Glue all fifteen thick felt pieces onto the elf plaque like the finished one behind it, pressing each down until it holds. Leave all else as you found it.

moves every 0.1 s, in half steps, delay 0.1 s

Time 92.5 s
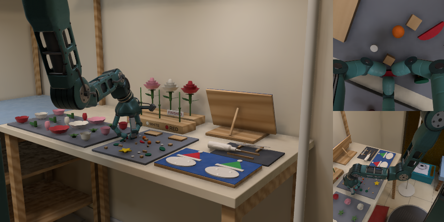C512 R464596570500600500439500421011t500487636i512507637m488507636e432539493

hold
hold
R500476500t500502498
R502450496500502500500i496498497m504498497
R510424482500516500500t500501499
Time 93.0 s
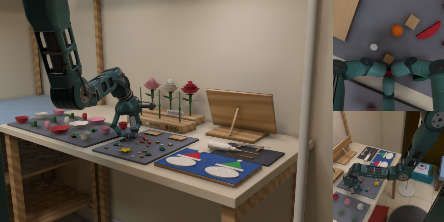C512 R464591569500600500439500421011t500487636i512507636m487507636e432539493

R520420463500534500500
R534438438500554500500m504498498
R545464419500568500500i497499498
R551484409500576500500
R552496407498578499500
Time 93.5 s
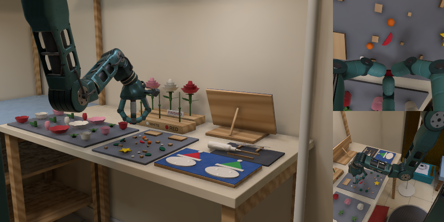C512 R474578551500600501407500464011t500487636i512507636m487507637e432541488

R552500407498578499500
R552500407498576499500
R553500405498576499500
R552502407498576499500
R552504407498578499500t500501500m504497497
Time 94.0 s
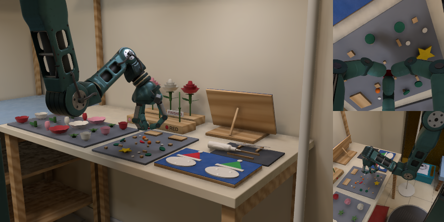C512 R485578529500600501403500524011t500487636i512507636m487507637e433542482

R552508407498576499500
R554512408498576499500i498499499
R551518409498576499500
R550524412498574499500
R545526419498568499500
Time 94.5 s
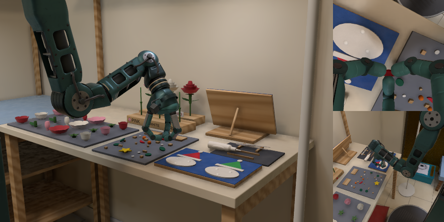C512 R500583504500600501445500583011t500487636i512507636m487507636e438541480

R536522435498554499500
R525516456498538499500
R514510478500520500500
hold
hold
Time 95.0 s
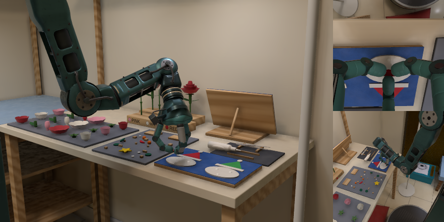C512 R504586496500600501466500594011t500487636i512507636m487507636e442541480

hold
Rm504497496
R500502500t500501499i497499498m505496496
R501516498498496499500t500503498i495498497m507495495
R502532496498492499500i494498496m508495494
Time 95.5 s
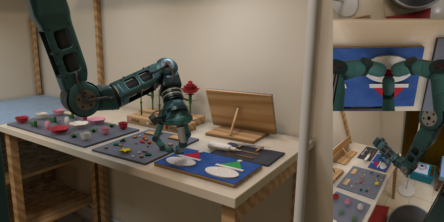C512 R504588495501600500464501593010t500487636i512507636m487507636e442541480

R501536498i494498496
R500530500i494498496m508495494
R500520500i494498496m508495494
R500512500i494498496m508495494
R500508500i494498496m508495494
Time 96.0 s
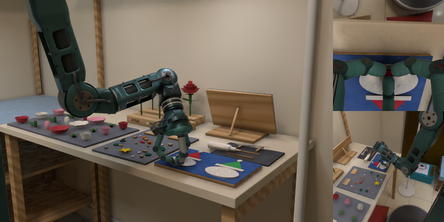C512 R504594495501600499462501593010t500487636i512507636m487507636e440541479

Rt500502498i496498497m506496495
R500504500t500501500i498499500m502499499
Rt500499500i501500500m499500500
Rt500498500i501501500m499501500
Rt500497500i502501500m498501500
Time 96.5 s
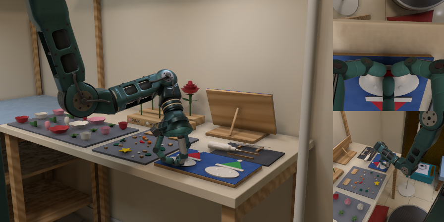C512 R504594495501600500462501593012t500486636i512507636m487508636e440541479

Rt500497500i503502500m497502500
hold
hold
R500498500t500498500
R498490499m500500501
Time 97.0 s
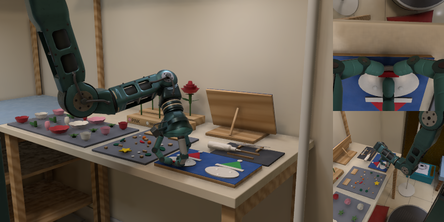C512 R504594495501600500462501593018t500483636i515509636m484509636e440541479

R497484497
R489486489
R484494480t500500501i501500501
R487502484
R494506493
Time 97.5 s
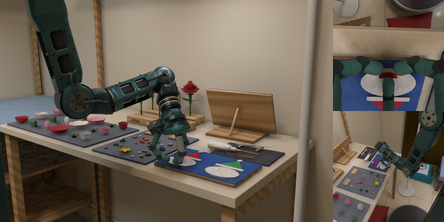C512 R502592492501600500462501593019t500482637i515509636m484509637e438542477

R500510500
R499510502
R499508502
R500506500
hold
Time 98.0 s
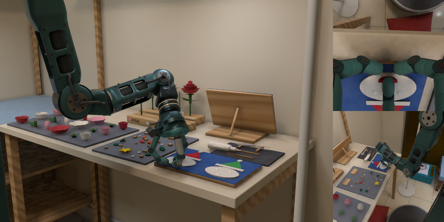C512 R502593493501600500462501593019t500482637i516509637m485509635e437542477

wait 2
R498500499m499501502
R499494497499500502500
R499490497
R500484500
R499468502
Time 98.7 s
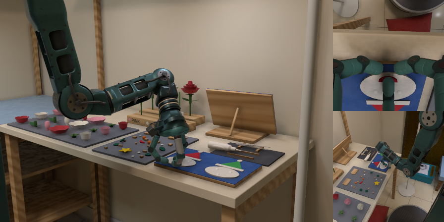C512 R502592492500600499462501593019t500482637i516509637m484509637e438542477

R496452509500498500500
R484442534497484501500
R469444563496470500500t500498500i502501500m498501500
R455464587491458501500t500492500i507504500m493504500
R447484601491452501500t500487500i512507499m489506499
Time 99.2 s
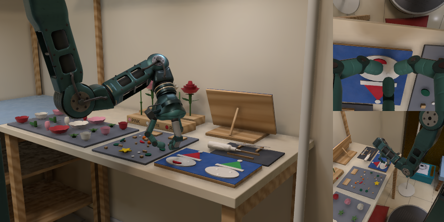C512 R496579504501600496446504584024t500480637i517510637m482510637e437541481

R445498607490452502500t500485504i515509506m486508506
R445502607490452504500t500484512i515509513m488507511
R446504608490454504500t500486515i513508515m489506513
R446508608489456506500m491505510
R449514602490458504500
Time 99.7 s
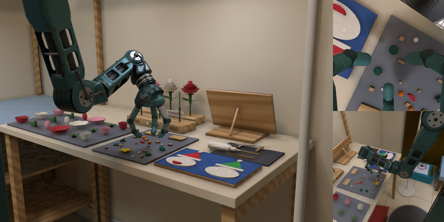C512 R483579528502599487419509557067t500458650i537522650m465520649e436539492

R453518593492460503500t500499501
R461518573495466502500
R473514549497476503500
R487508525499488502500t500499500
hold
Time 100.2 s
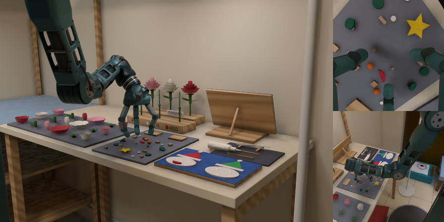C512 R473583547504598481405510530073t500456653i539523652m461522652e434537501

hold
hold
hold
R503510503
R504520506
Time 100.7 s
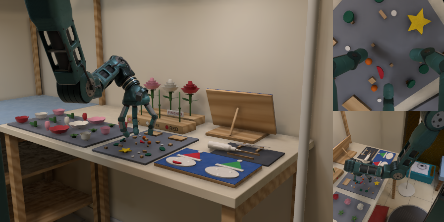C512 R473584547504598481405510530073t500455653i539523652m461522652e434536501

R504524506
R501524503
R500520500500500500500
R500514500
hold
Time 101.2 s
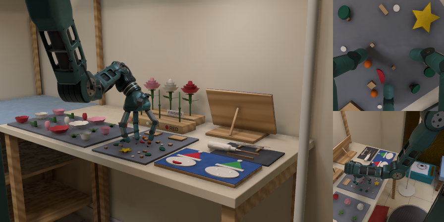C512 R474589548504598481405510530073t500455653i539523652m461522652e435536502

R502502501
R505502498
R510502498
R512502496
R512500498
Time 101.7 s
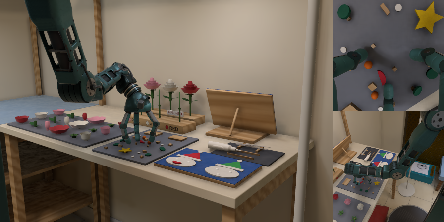C512 R475590548504598481405510530073t500455653i539523652m461522652e435536502

R504494500
R497488501
R496476500
R498468499
R500476500
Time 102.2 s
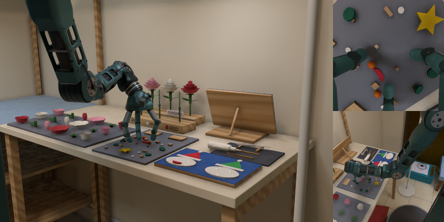C512 R476586548504598481405510530073t500455653i539523652m461522652e435536502

hold
hold
hold
R500502504504488502500t500506493i495497494m506497493
R501502509507474505500t500510488i490494486m510494485
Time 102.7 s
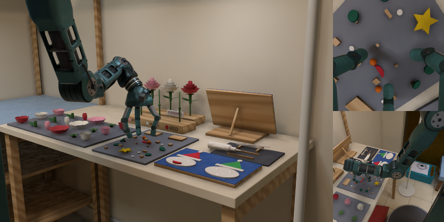C512 R476584548504598481405510530073t500455652i539522652m461522652e435536501

R502504512510460506500t500512485i490494485m510494485
R502506516514450508500t500511490i491495490m509495491
R503508519516444509500i491495496m509495497
R503508519516446509500i491495499m509495499
R503506514515458506500t500502499i495497499m505497499
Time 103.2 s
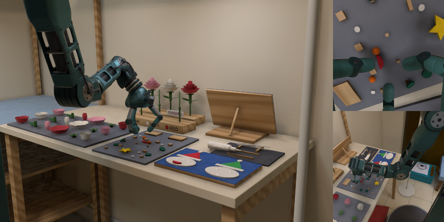C512 R476586552502600493400502490038t500472637i524514637m477513637e434539493

R502502510511470505500t500504500i495497500m505497500
R502502505506484502500t500506500
Ri497498500
Rt500504500
R498500499t500500499i498499499m502499499
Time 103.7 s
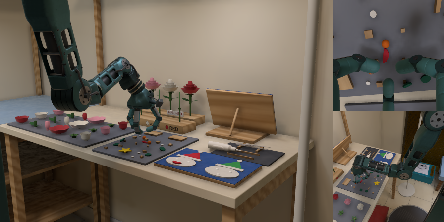C512 R477586554500600500404500472025t500478637i517510637m483510637e433540490

Rt500502498i496498497m504498497
Rt500500499i499500500m501500500
R500500500500498500500t500502500i498499499m502499499
R503506499500484500500t500501501i502501501m498501501
R505512498500468500500t500502501
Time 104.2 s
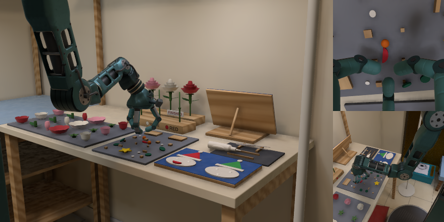C512 R477587554500600500406500465020t500480636i515509636m485509636e433540489

R508516497500460500500t500501501i502501501
R507516499500460500500
R507516499500460500500
R505516498502462501500
R504522500502474501500
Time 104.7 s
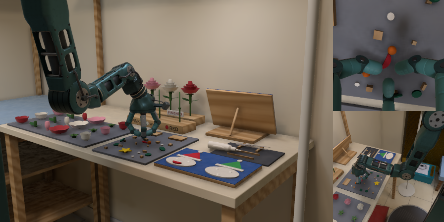C512 R478591554500600500424500435022t500481637i517510636m484510636e433541485

R501526498
R500524500
R500516500
R500508500
R500504500
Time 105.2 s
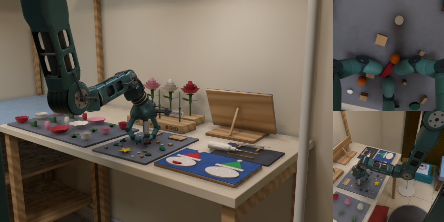C512 R478596554500600500425500434022t500481637i517510636m484510636e433541485

hold
hold
Rt500503500i498499500m502499500
Rt500505500i496498500m504498500
hold
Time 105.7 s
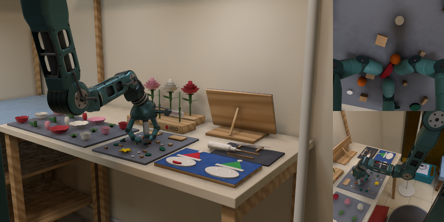C512 R478596554500600500425500434018t500483636i515509636m485509636e433541485

Rt500504500i496498500m504498500
Rt500504500i496498500m504498500
Rt500504500i496498500m504498500
Rt500500499i498499498m502499498
Rt500502497i495497496m505497496
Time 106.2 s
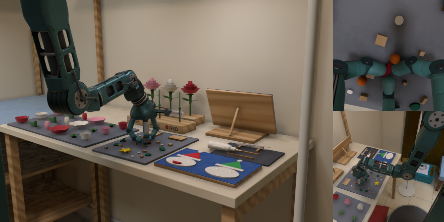C512 R478596554500600500425500434011t500487637i513507637m488507637e433541485

Ri495497495m505497495
hold
Ri496498497m503498497
Rt500504498m503498498
hold
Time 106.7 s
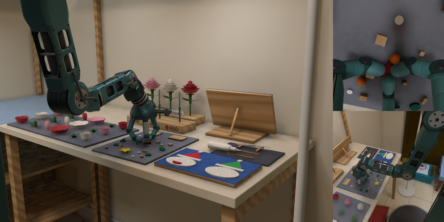C512 R478596554500600500425500434010t500485636i511507635m489506635e433541485

hold
R500488500
R501472498501504503500t500503498i498498498m502498498
R509456495510518506500t500503498i498498499m502498499
R518452488522538514500i499498499m501498499
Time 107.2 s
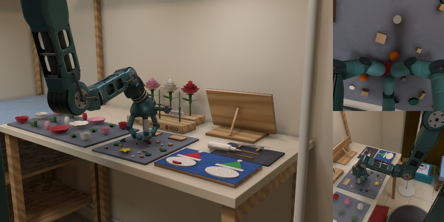C512 R479591554498600503422500438010t500485636i511507635m489506635e433541484

R530458480527558524500i499498499m501498499
R537466474528574536500i499498499m501498499
R541474474524582540500i499498499m501498499
R540480476520584545500i499498499m501498499
R539486475515582547500i499498499m501498499
